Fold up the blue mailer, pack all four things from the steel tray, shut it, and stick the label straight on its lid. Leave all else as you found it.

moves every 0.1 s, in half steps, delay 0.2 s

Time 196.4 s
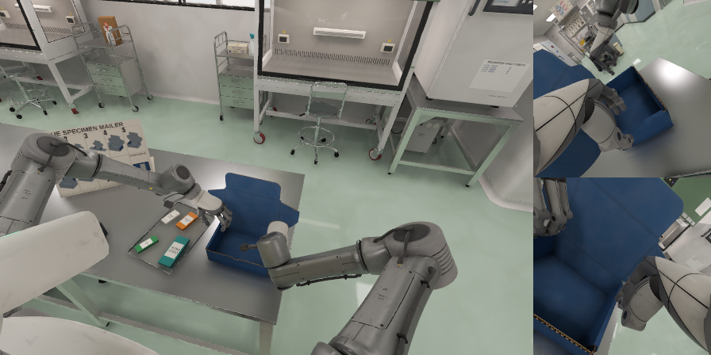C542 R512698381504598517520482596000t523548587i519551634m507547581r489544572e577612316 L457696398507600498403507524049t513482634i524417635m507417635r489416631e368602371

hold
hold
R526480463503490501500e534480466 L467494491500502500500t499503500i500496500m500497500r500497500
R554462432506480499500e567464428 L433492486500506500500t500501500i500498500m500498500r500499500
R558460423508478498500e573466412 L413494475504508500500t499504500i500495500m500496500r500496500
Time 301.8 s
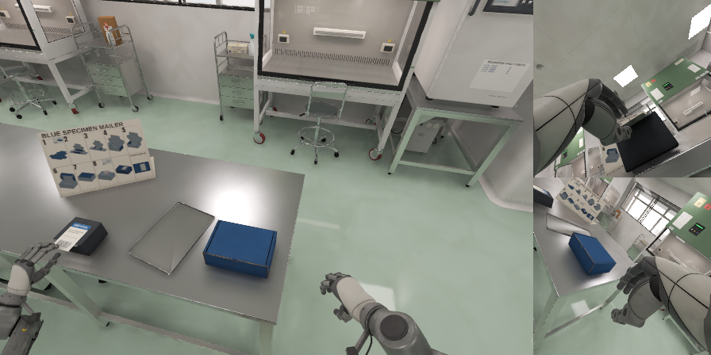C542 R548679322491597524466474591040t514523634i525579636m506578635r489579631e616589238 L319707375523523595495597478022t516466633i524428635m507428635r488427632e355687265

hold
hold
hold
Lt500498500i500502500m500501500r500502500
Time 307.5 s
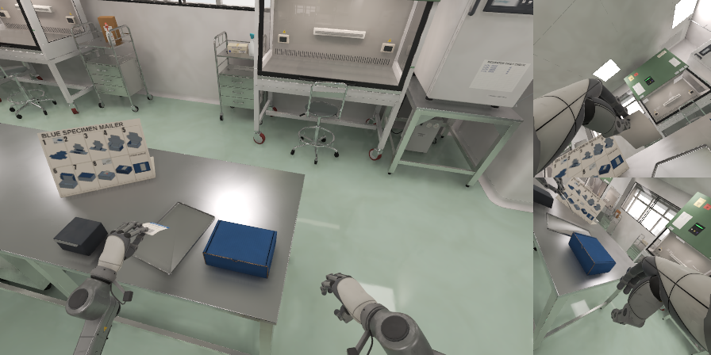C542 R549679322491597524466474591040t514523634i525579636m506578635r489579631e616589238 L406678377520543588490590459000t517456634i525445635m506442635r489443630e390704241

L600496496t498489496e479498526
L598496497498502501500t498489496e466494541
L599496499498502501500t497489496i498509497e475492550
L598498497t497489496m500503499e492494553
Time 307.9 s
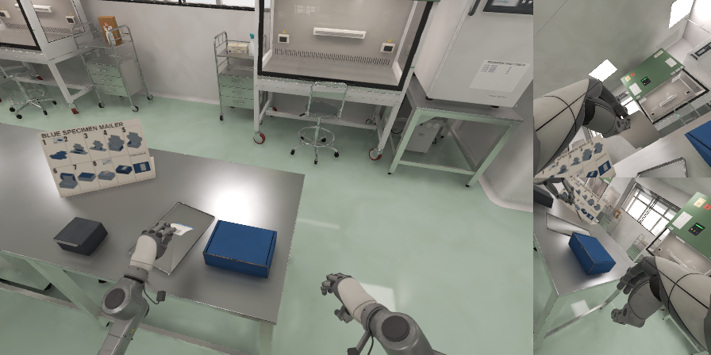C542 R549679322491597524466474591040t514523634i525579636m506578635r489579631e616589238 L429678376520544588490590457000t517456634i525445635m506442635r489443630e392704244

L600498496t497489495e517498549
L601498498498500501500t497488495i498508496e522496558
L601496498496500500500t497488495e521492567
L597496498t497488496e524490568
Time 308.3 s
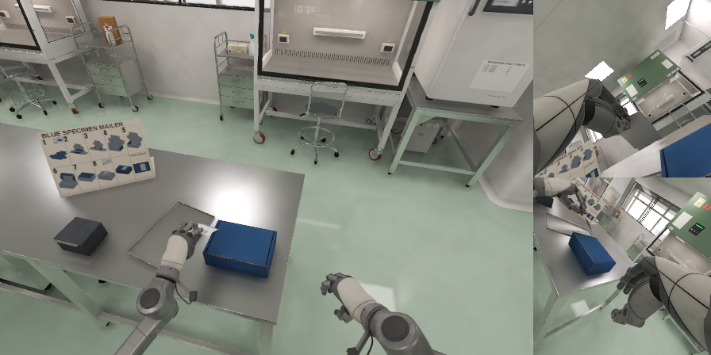C542 R549679322491597524466474591040t514523634i525579636m506578635r489579631e616589238 L451677376520545587490589457000t517457634i525445636m506442635r489443630e391703254

L594498497498502501500t497488496e533490564
L573502496t497488496e527490551
L540506496t497488496e511492532
L514504498t497488496e500494518
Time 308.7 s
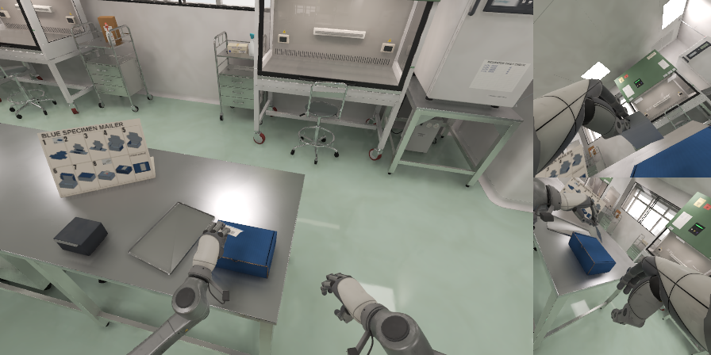C542 R549679322491597524466474591040t514523634i525579636m506578635r489579631e616589238 L473677376519546587490589455000t517456634i524445635m506442635r489443630e396701268

Lt497488496e498496510
Lt497489496
Lt496489496
Lt496489496
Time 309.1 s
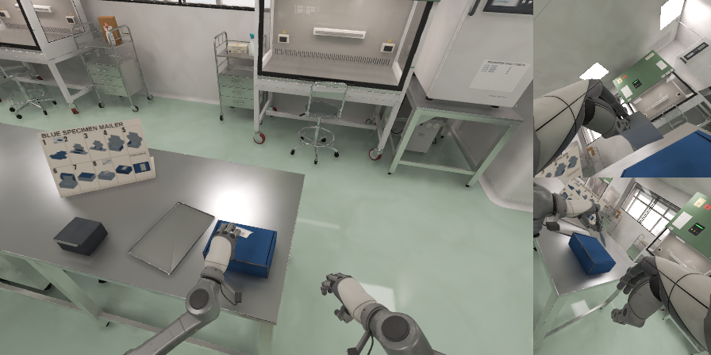C542 R549679322491597524466474591040t514523634i525579636m506578635r489579631e616589238 L479678376520546586489589455000t517456634i524445635m506442635r489443630e397700272

Lt496489496
L496498497t496489496
L495500498t496489496
Lt496489496
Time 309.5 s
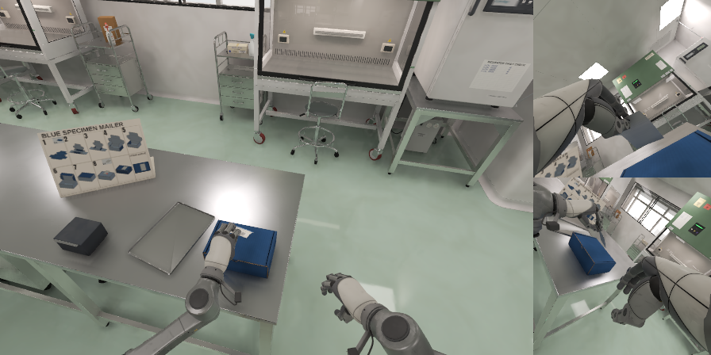C542 R549679322491597524466474591040t514523634i525579636m506578635r489579631e616589238 L479678376520547586489589455000t517456634i524445635m506442635r489443630e397700272

Lt496489496
L497498499t496489496
Lt496489496
L496500502499498498500t496489496
L497510512498496492500t495489496
L499520521498492486500t495489496e510494520
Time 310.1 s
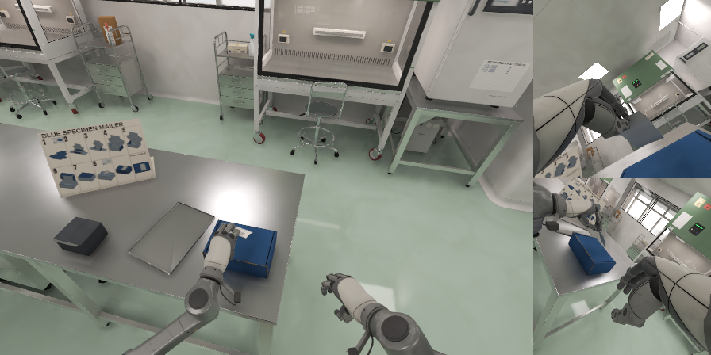C542 R549679322491597524466474591040t514523634i525579636m506578635r489579631e616589238 L479679376520547586489588455000t517456634i524445635m506442635r489443630e397700272

L499522521496492487500t495489496e504492527
L499518516497494490500t495489496e502492523
L498514510499498494500t495489496m500504498
L497508504499500498500t495489496
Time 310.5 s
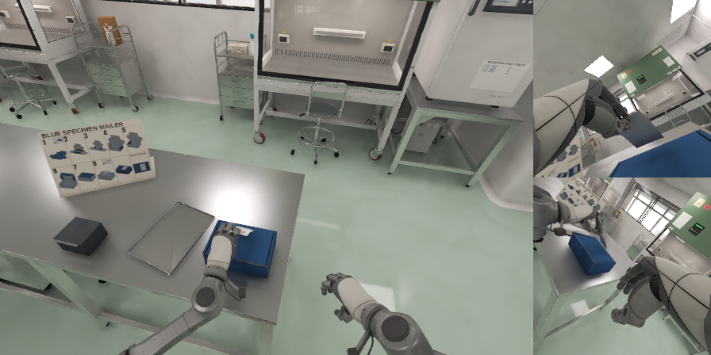C542 R549679322491597524466474591040t514523634i525579636m506578635r489579631e616589238 L479683380520547586499588452000t517456634i524445635m506442635r489443630e398699275

L497504499t495489496
Lt495489496
Lt495489496
Lt495489496
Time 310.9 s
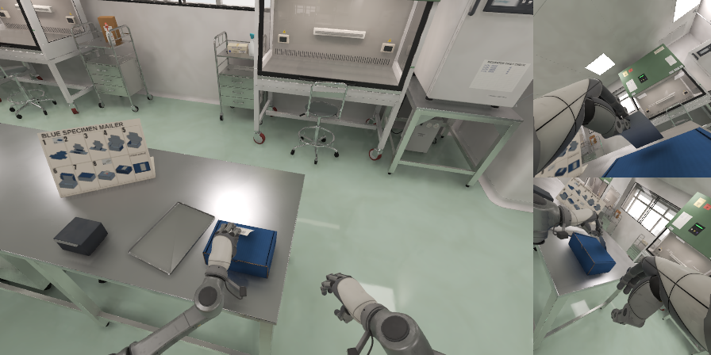C542 R549679322491597524466474591040t514523634i525579636m506578635r489579631e616589238 L479685381520547586501588452000t517456634i524445635m506442635r489443630e398698277

L497502499t495489496
L498514496500498500500t495489496
L497526495500496500500t495489496
L496530487t495489496
L495530480t495489496
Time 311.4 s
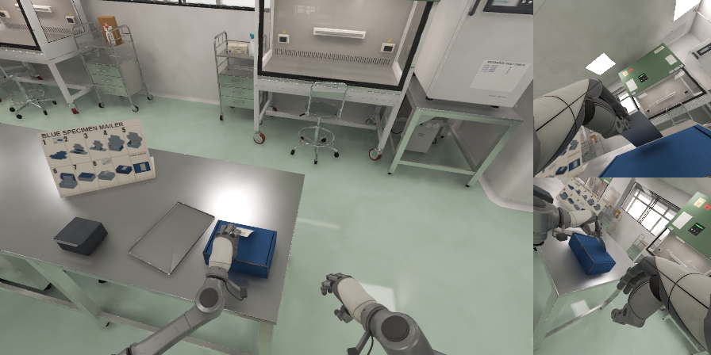C542 R549679322491597524466474591040t514523634i525579636m506578635r489579631e616589238 L479687381519547586501588452000t517456634i524445635m506442635r489443630e399699277

L492532479t495489496
L492530484t495489496
L495516489t495489495i499507497
Lt495489495
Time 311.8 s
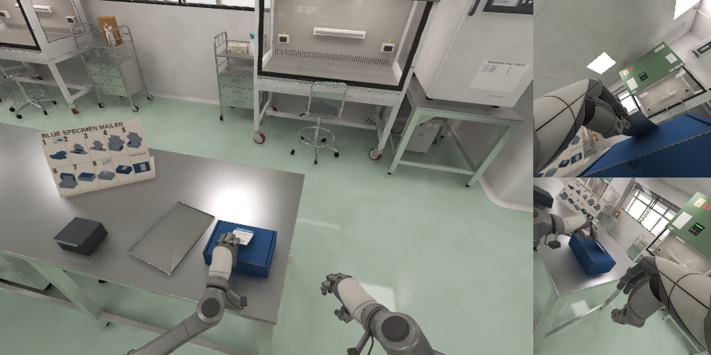C542 R549679322491597524466474591040t514523634i525579636m506578635r489579631e616589238 L478694377518547586502588452000t517456634i524445635m506442635r489443630e397699274

Lt495489496
Lt495488496
L498498501498500501500t497492497i499504498m500502499
L499494503488500503500t499498499i500501499m500501499
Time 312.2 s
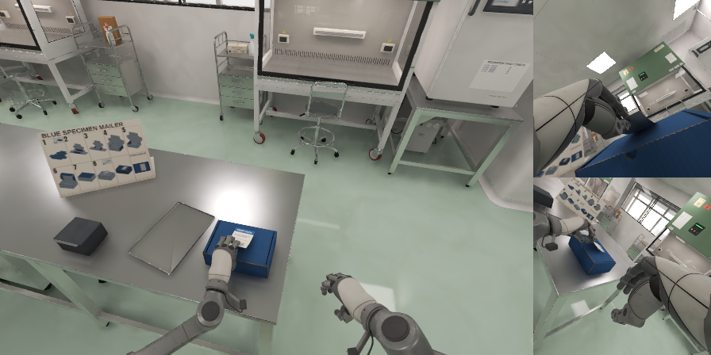C542 R549679322491597524466474591040t514523634i525579636m506578635r489579631e616589238 L478696377518547586502588452000t517457634i525446635m506443635r489443630e397700273

L503490505480500505500t500501500i500501500m499500500e514500506
L503488507476500505500i499500500m500499500r500499500e509494522
L502490508474500506500i499500500e508490530
L503492507475500508500i500499500r500499500e514492524
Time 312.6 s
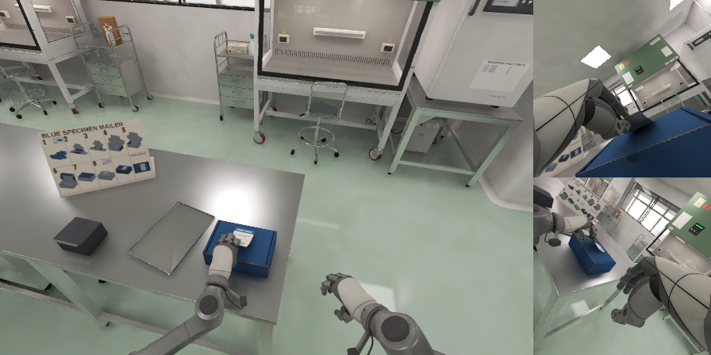C542 R549679322491597524466474591040t514523634i525579636m506578635r489579631e616589238 L479695378517556581499582443000t517458634i525445635m506442635r489443630e398700273

L502494508477500507500t500501500i501498500m500498500r500498500
L502496508477502507500t499506500i501495500m500495500r500495500
L503496510477502507500t499503500i500497500m500498500r500498500
L501496511477500507500t499506500i500494500m500496500r500496501e509484542
